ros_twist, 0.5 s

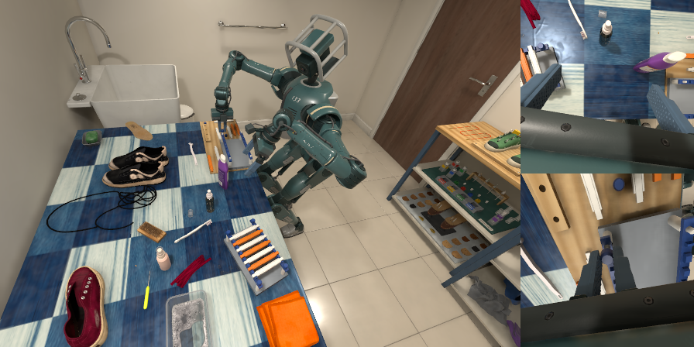R 443 -98 845, 0 0 -100, -100 0 0, 16. L 428 369 1015, 50 -8 -86, -18 -98 -1, 110. Base. Camera 622 1001 1594, -27 -67 -69, -96 28 10

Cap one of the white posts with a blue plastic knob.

right_twist: {linear: {x: -0.001, y: -0.002, z: -0.036}, angular: {x: 0.00, y: 0.00, z: 0.00}}
right_gripper: {position: 0.000}
left_twist: {linear: {x: 0.000, y: 0.000, z: 0.000}, angular: {x: 0.00, y: 0.00, z: 0.00}}
left_gripper: {position: 0.110}
cmd_vel: {linear: {x: 0.000, y: 0.000}, angular: {z: 0.000}}
